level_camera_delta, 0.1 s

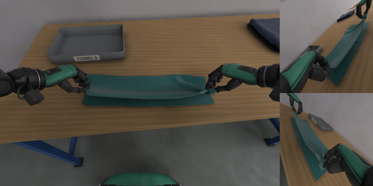R 261 381 293, -26 96 9, -61 -24 76, 0, tips 15 42 123, 21 58 126, 4 51 124, -13 49 122, -28 51 109. L -204 382 293, 24 96 13, -53 24 -81, 1, tips 16 -40 123, 21 -57 125, 4 -56 124, -12 -52 121, -27 -54 109. Base. Head 0 45. Camera 448, 0 81 58, 100 0 0

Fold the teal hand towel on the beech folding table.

R500501500500499499500t501509497i499489496m500500500l500500500 L500501499498501501499t501492497i499506498m500502499l500500500 B500500500
